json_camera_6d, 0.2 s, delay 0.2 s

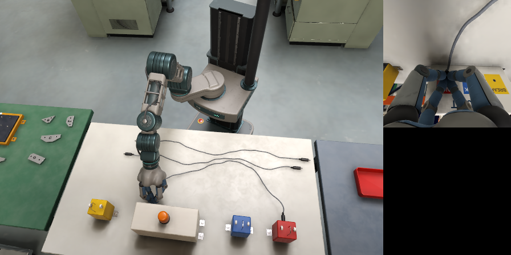R -152 291 1046, 2 91 41, 64 30 -71, 5, tips 0 -16 154, 14 0 154, 0 8 157, -8 0 157. Base. Camera 1100, -7 -52 -85
{"arm": {"position": [-0.152, 0.291, 1.046], "rotation": [0.772, -0.271, 0.575, 0.636, 0.304, -0.709], "gripper": 0.005, "thumb": [0.000, -0.016, 0.154], "index": [0.014, 0.000, 0.154], "middle": [0.000, 0.008, 0.157], "ring": [-0.008, 0.000, 0.157]}, "base": [0.000, 0.000, 0.000]}

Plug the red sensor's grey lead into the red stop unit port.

{"arm": {"position": [-0.153, 0.299, 1.041], "rotation": [0.770, -0.231, 0.595, 0.638, 0.269, -0.722], "gripper": 0.000, "thumb": [0.000, 0.011, 0.135], "index": [-0.027, 0.000, 0.117], "middle": [0.000, -0.037, 0.111], "ring": [0.037, 0.000, 0.111]}, "base": [0.000, 0.000, 0.000]}
